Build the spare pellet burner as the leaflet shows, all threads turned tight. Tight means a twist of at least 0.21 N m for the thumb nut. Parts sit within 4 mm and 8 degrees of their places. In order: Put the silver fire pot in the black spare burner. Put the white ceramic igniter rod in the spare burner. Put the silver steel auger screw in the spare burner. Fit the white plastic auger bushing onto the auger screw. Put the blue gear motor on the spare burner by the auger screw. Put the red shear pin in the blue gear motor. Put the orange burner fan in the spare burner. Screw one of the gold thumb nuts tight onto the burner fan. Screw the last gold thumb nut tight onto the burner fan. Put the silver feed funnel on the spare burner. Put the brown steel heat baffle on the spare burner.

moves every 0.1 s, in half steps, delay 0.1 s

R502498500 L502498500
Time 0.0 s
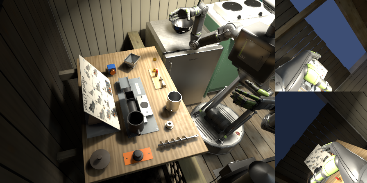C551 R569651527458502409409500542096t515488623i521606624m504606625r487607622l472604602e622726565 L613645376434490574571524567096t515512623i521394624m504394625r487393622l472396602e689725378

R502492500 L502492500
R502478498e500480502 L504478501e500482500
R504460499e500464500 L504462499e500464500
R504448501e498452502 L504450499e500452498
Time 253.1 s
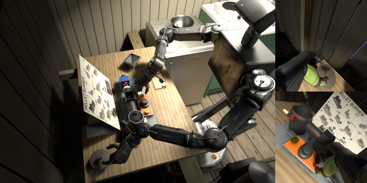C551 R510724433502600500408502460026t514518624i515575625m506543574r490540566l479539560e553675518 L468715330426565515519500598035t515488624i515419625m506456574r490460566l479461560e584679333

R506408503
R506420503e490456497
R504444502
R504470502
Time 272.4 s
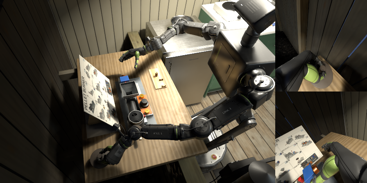C551 R487703477451553431420502559096t515484621i521610622m504610623r488610620l472608600e582682553 L459721334426565514519500598008t514469624i515436625m507456567r490460559l479460554e576682346

L531406529m500500497r500499497l500500498e519468452
L537398536500502500500e516464455
L538394538m500500497l500499498e514462463
L538394540500504500500
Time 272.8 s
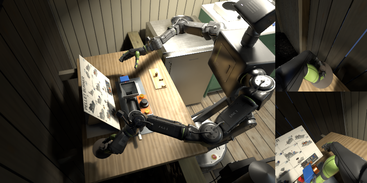C551 R488703477451553431420502559096t515484621i521610622m504610623r488610620l472608600e582682553 L466703340426565515519500598008t514469624i515436625m507456565r490459557l479460552e580674335

L540402542m500499498r499499499
L545418549
L556442562502504500500
L567466573t504481493r500498499l500499500e509490487
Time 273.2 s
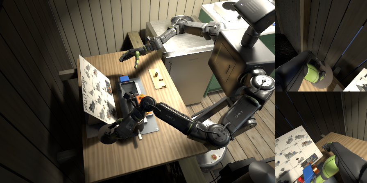C551 R487703477451553431420502559096t515484621i521610622m504610623r488610620l472608600e582682553 L475687351426565517522500598008t514469624i515436625m507455563r490458556l478459551e583670331

L575488578500504500500
L577502580500504500500
L575522580500506498500
L571534577e497522510
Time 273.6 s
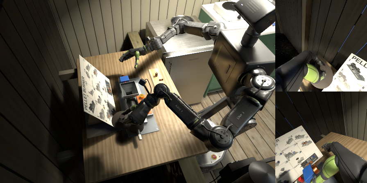C551 R488703477451553431420502559096t515484621i521610622m504610623r488610620l472608600e582682553 L490688368427565519524500597008t515469623i515436625m507455563r490457556l478458551e584671330

L565546573502504500500e497526512
L556544562502504500500
L542534544
L526520527
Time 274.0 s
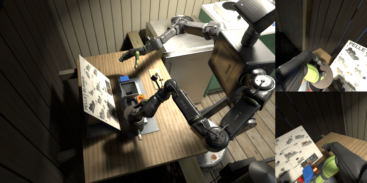C551 R488703478451553431420502559096t515484621i521610622m504610623r488610620l472608600e582682553 L501697382427565521527499596008t515469623i515436625m507455563r490457556l478458551e584677332

L513508509
hold
hold
hold
